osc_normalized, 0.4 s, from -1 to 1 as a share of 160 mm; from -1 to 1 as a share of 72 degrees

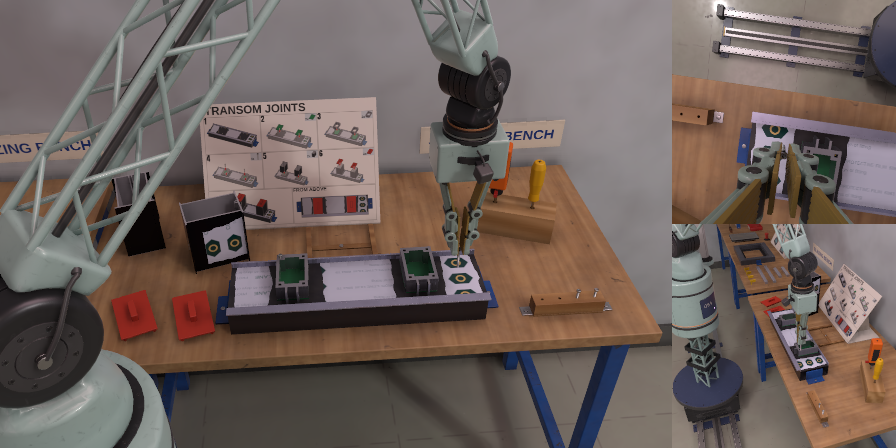R 754 -144 192, 2 -1 -100, -68 73 -2, 7. Base. Camera -130 -600 993, 60 52 -61, 64 -77 -3

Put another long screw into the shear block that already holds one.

[-0.389, 0.460, -0.003, 0.000, 0.000, 0.000, 1.00, 0.000, 0.000, 0.000]
